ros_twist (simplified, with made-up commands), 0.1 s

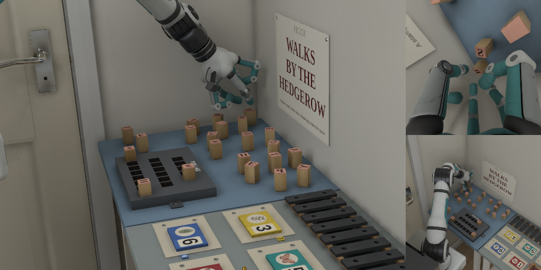R 764 316 78, 59 -1 -81, -3 100 -3, 28, tips 0 -28 147, 26 -9 108, 11 15 146, -11 15 147, -26 -8 108. Camera 107 -1126 559, 33 88 -34, 93 -37 -6

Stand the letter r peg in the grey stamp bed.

twist: {linear: {x: 0.035, y: 0.030, z: -0.055}, angular: {x: -0.09, y: -0.05, z: 0.19}}
gripper: {position: 0.028}
thumb: {thumb_x: 0.000, thumb_y: 0.000, thumb_z: 0.000}
index: {index_x: 0.000, index_y: 0.000, index_z: 0.000}
middle: {middle_x: 0.000, middle_y: 0.000, middle_z: 0.000}
ring: {ring_x: 0.000, ring_y: 0.000, ring_z: 0.000}
little: {little_x: 0.000, little_y: 0.000, little_z: 0.000}
